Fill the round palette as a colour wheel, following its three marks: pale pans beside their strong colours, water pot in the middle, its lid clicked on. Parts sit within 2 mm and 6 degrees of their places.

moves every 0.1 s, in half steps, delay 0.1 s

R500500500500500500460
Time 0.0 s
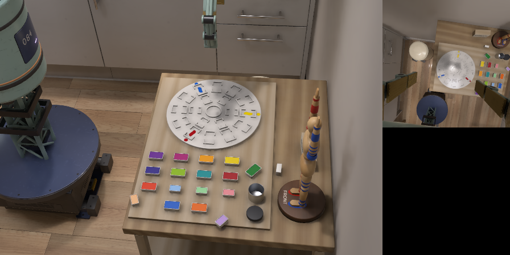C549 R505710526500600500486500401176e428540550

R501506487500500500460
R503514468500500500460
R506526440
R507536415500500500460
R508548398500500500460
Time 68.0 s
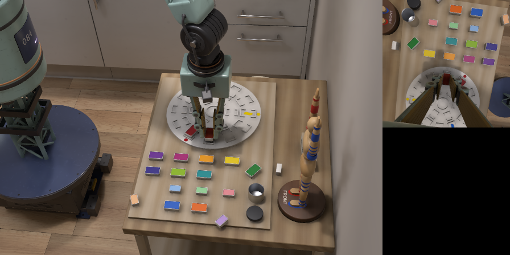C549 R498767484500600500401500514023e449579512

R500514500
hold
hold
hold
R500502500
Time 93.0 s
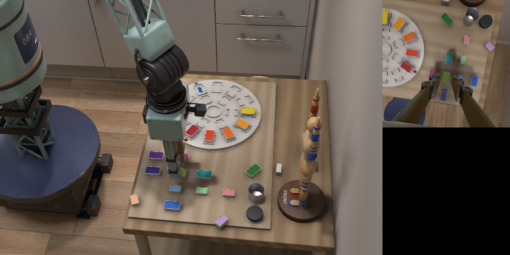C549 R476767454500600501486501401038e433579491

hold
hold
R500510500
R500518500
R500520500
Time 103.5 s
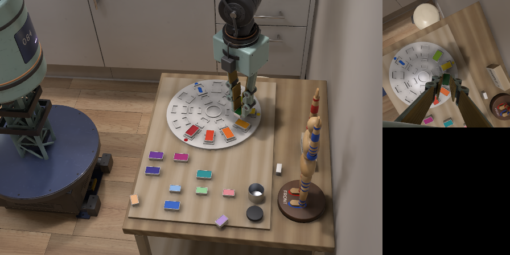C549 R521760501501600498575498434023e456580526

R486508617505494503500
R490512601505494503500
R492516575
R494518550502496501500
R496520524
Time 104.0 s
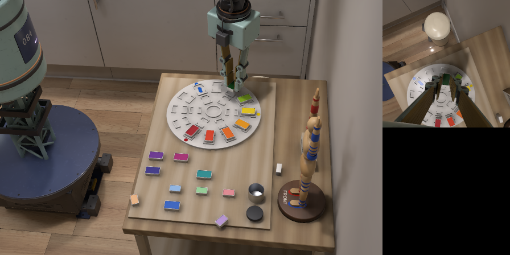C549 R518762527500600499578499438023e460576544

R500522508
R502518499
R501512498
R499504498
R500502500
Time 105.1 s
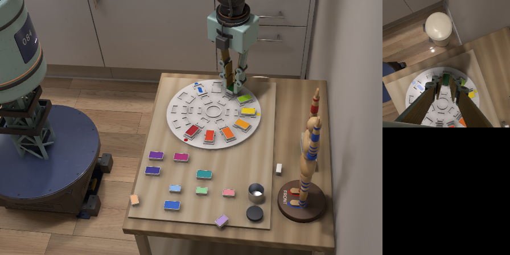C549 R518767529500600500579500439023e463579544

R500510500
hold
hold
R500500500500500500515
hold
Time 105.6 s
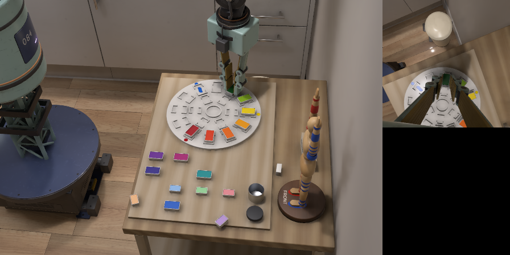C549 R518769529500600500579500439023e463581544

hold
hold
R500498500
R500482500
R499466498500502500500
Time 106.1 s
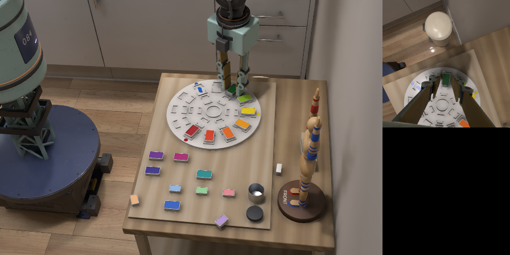C549 R518769529500600500579500439038e463581544

R494466481500508500500
R487476456500516500500
R477486428502528499500
R471486406502536499500
R467488393501542502500
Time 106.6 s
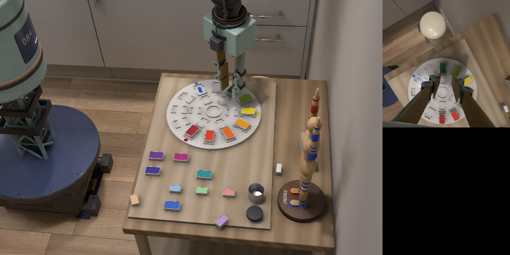C549 R514762518501600500568500427038e458575539

R466490389501544502500
R466492389498544501500
R467496387498542501500
R468500389498542501500
R465504387498544501500
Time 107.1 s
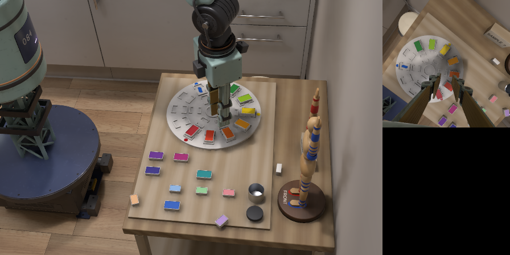C549 R506759491500600501538501408038e450575519

R466506389496544501500
R466510391496542501500
R469514401496538501500
R473516414496532501500
R482518437496524501500
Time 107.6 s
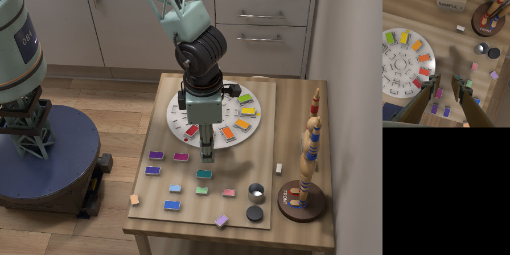C549 R497761462500600502499502400038e442580500

R487520456496516501500
R494522479496508499500
R498522494
R501516502498500501500
hold
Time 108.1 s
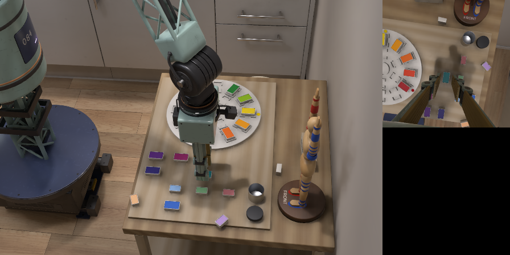C549 R494767452500600501486501401038e440585493

hold
hold
R500510500
R500518500
R500520500
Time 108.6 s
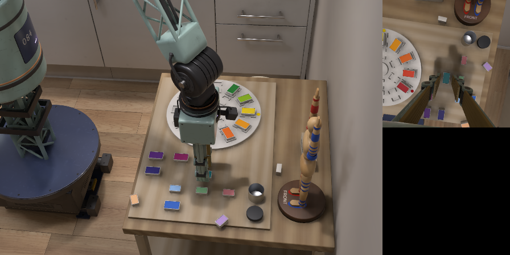C549 R494769452500600500486500401038e441586493

R500512500
R500506500
hold
hold
hold
R500500500500500500481
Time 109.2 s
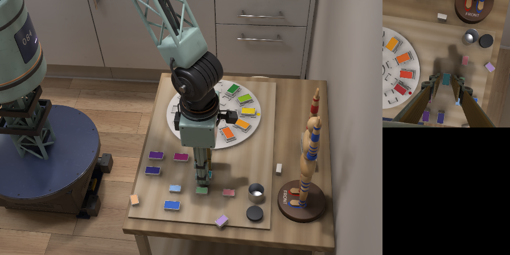C549 R494771452500600500486500401038e442589492

hold
hold
hold
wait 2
R500488500
R500470500500500500494
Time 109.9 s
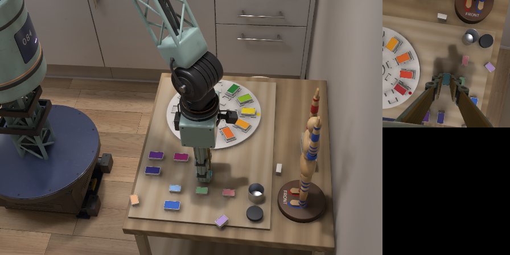C549 R494771452500600500486500401023e442589492

R501460512500494500500
R503468532500482500500
R509478562500466500500
R513480590501452502500
R515482610501442502500
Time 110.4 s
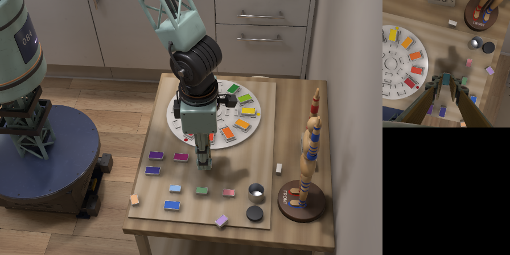C549 R494764456501600500495500400023e441581498

R517486618501438502500
R516488620502434501500
R516492620504434501500
R515494618504436501500
R518498620504436501500
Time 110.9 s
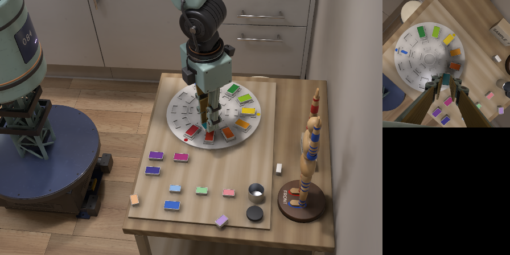C549 R499760489500600498554498416023e447573518

R517502618504436501500
R517504618502436501500
R516506612502438501500
R513510602504444501500
R511514582504456501500
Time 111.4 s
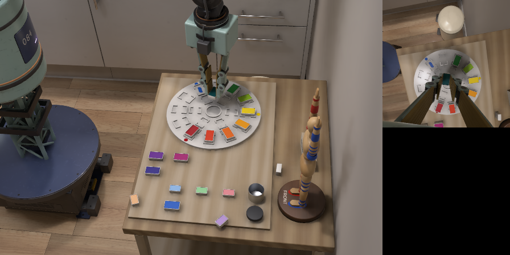C549 R503760521500600498592500461023e454570539

R510514557504470499500
R505518532504482499500
R501520512
R501520502
R499516498
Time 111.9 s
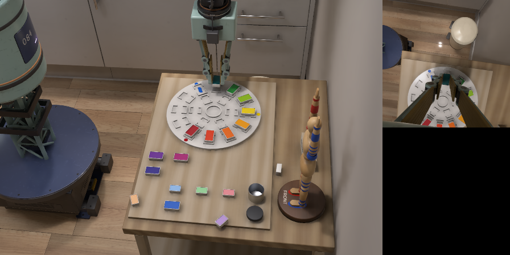C549 R505765535500600500599500486023e458572547

hold
hold
R500500500
hold
hold
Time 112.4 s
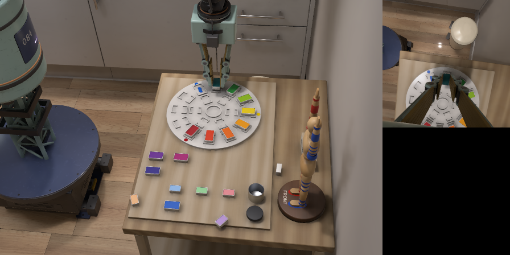C549 R505767534500600500599500486023e459574546

R500502500
R502504499
R500510500
R500512500
R500510500
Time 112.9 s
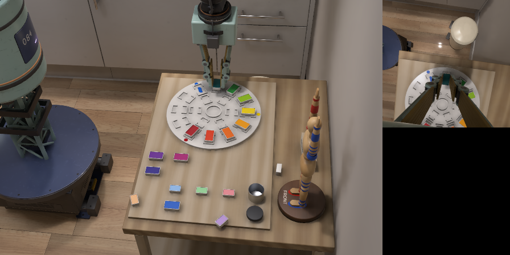C549 R505768534500600500599500486023e460575546

hold
hold
R500500500500500500515
hold
hold
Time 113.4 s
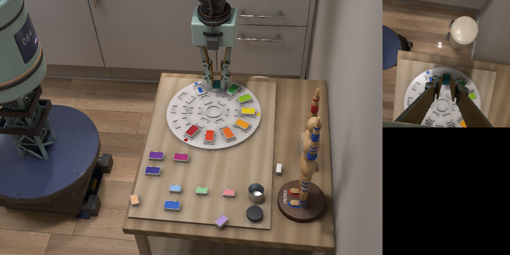C549 R505769534500600500599500486023e461576546

hold
hold
hold
R500492500
R500474500
R496464487500504500500
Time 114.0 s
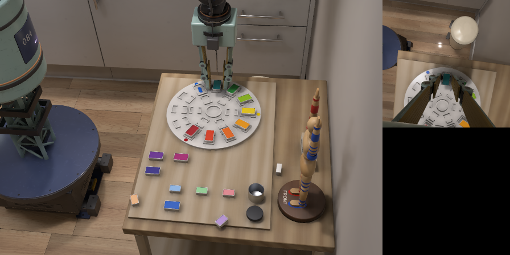C549 R505769534500600500599500486038e460575546

R491472467500514500500
R480486439500526500500
R473488414500536500500
R467486393500544500500
R467488385501548502500
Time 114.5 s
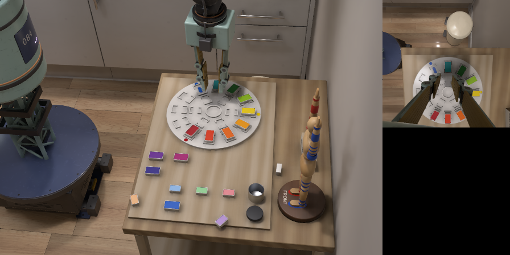C549 R502762523501600500595499469038e454570538

R464492383501550502500
R464494383498550501500
R464494383496550501500
R466496383496550501500
R464500381498550501500
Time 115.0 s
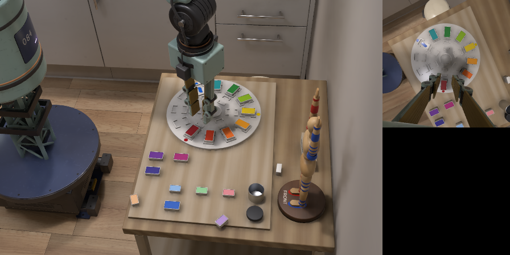C549 R492760492500600501571500430038e445570517

R464502383498548501500
R464504383496548501500
R466506383496550501500
R464508383497550503500
R464510383496548501500
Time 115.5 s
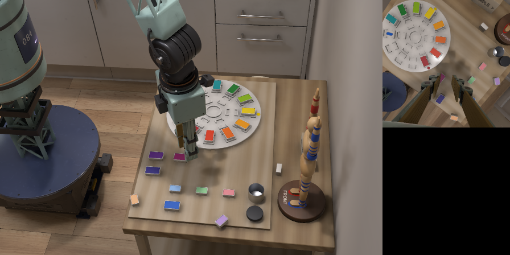C549 R483760460501600502532501405038e435574497

R466512391496546501500
R469514401496542501500
R477514419496534501500
R483514442496524499500
R491520467496514499500
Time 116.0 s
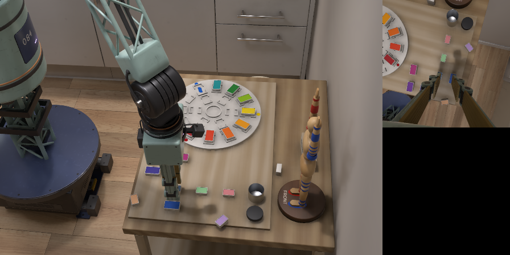C549 R474763433500600502492502400038e426582480

R499522488
R502520499496500501500
hold
hold
hold
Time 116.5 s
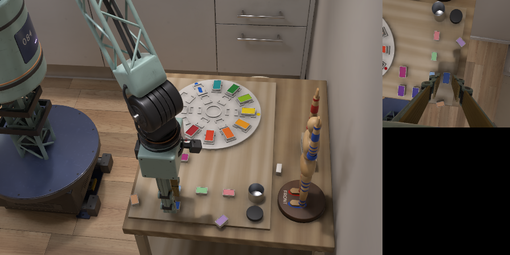C549 R473767429500600501486501401038e427586477

R500510500
R500520500
R500520500
R500512500
R500504500
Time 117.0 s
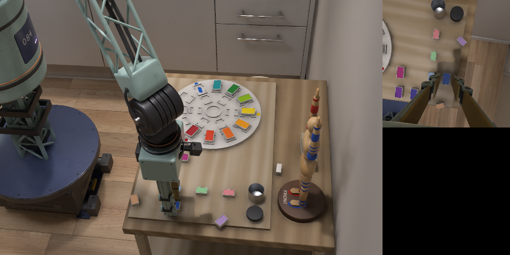C549 R473771429500600500486500401038e427588477

hold
hold
R500500500500500500481
hold
hold
hold
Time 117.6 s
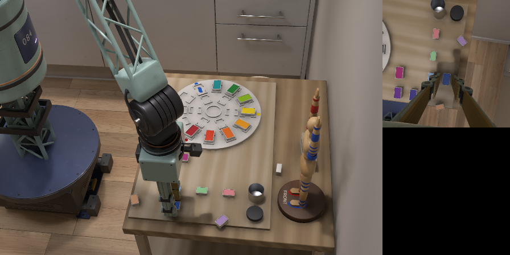C549 R473771429500600500486500401035e428589476

hold
hold
R500496500
R500480500500500500494
R501464504
R505462526500506500500
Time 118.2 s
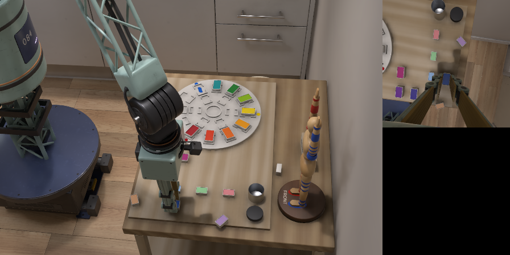C549 R473768429500600500486500401023e427587477

R509474552500516500500
R516482583501524502500
R521484608501530502500
R523486624502534501500
R524486628502536501500
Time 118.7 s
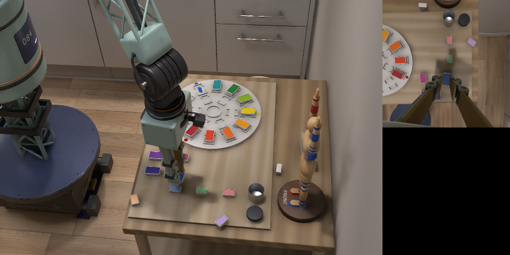C549 R476763445500600499470499405023e430577488

R523488631504538501500
R523492631504538501500
R523494631504538501500
R525496630504536501500
R525500630504536501500
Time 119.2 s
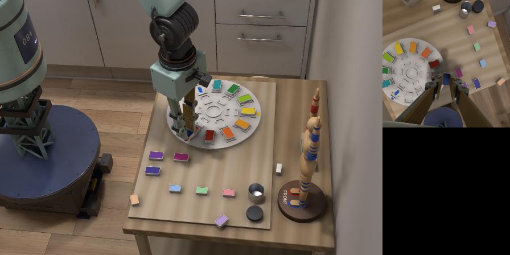C549 R483759484500600498436499423023e439569510

R524504628504536501500
R524506628504538499500
R524506626504536499500
R521510617504534499500
R519512603504530501500
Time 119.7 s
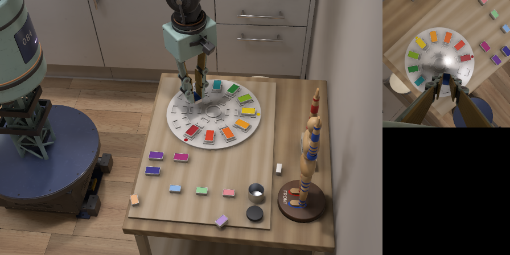C549 R489760514500600498415499447023e449566532

R516512577504522501500
R511514551504514499500
R505518524
R504522505504502499500
R501518498
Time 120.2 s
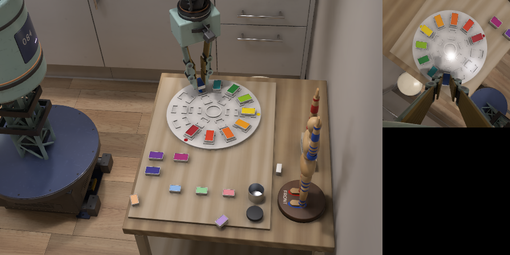C549 R492765533500600499407500463023e455568545

R501512498
R500504500
hold
hold
hold
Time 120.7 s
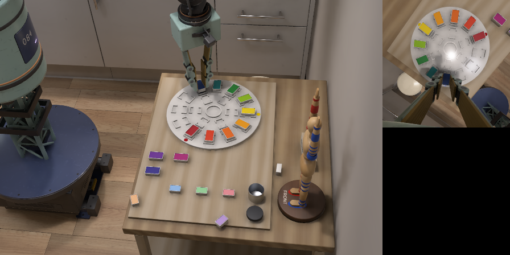C549 R492767533500600500407500463023e456570543

R502502499
R502506499
R500510500
R500514500
hold
hold
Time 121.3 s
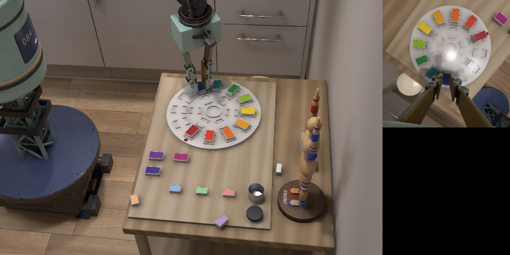C549 R492768533500600500407500463023e457572543

hold
hold
R500502500500500500515
hold
hold
hold
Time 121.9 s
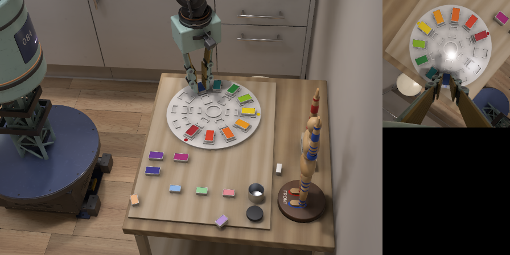C549 R492769533500600500407500463023e457572543

R500496500
R500480500
R497466497
R490466480500492500500
R481476457500482500500
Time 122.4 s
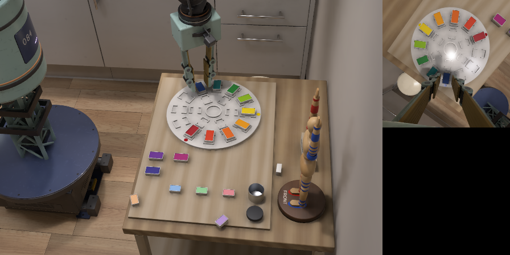C549 R492765532500600500407500463038e455569543

R469484430500472500500
R461486407500464500500
R455488394500460500500
R452490391501458502500
R452492391499456502500
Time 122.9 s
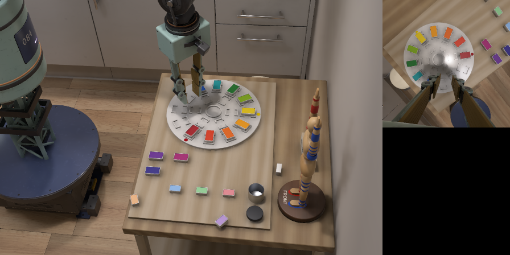C549 R484761513501600501421501439038e446565529

R451498389496456501500
R452502391496458501500
R452504391496458501500
R454506390496456501500
R452510393496456501500
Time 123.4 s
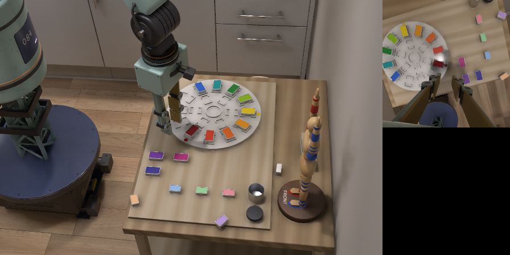C549 R471760484501600501451501413038e435565507

R457514400496462501500
R462516413496466501500
R471518436496474501500
R483520457496484501500
R492522479496492501500
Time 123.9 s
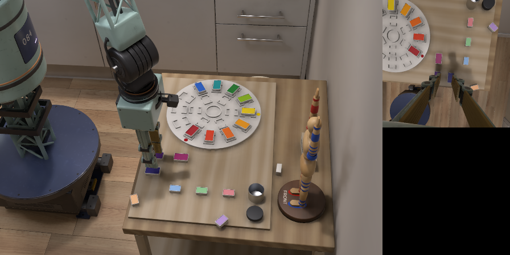C549 R460763460501600502483502402038e425570490

R498522494
R501514502
R501506502
hold
hold
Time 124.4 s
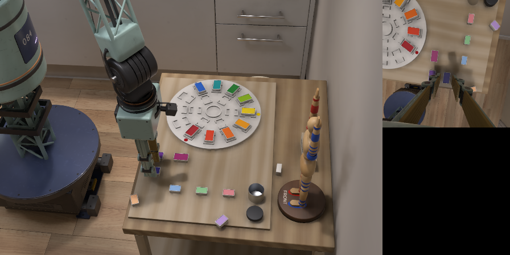C549 R459767457500600501486501401038e426574488

R500510500
R500518500
R502520499
R500512500
R500506500
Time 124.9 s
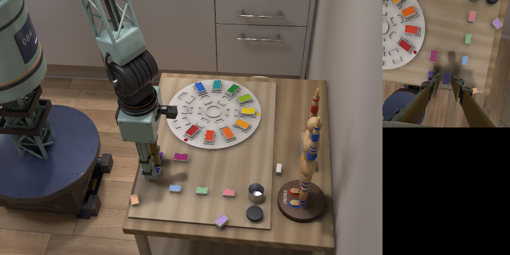C549 R459770457500600500486500401038e428576487

hold
hold
R500500500500500500481
hold
hold
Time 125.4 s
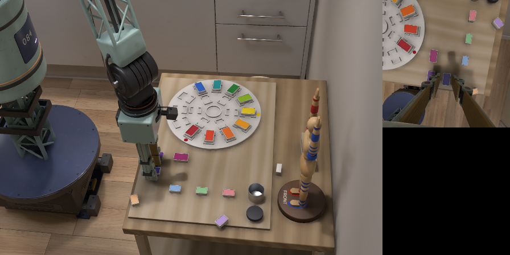C549 R459771457500600500486500401038e428577487

hold
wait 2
R500496500500500500494
R500480500
R501462504
R506460521501504502500
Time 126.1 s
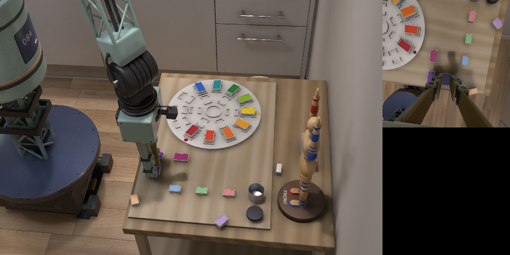C549 R459770457500600500486500401023e427575487

R515470544501510502500
R525480574501516502500
R533480599500522500500
R537484612500524500500
R538488616502524499500
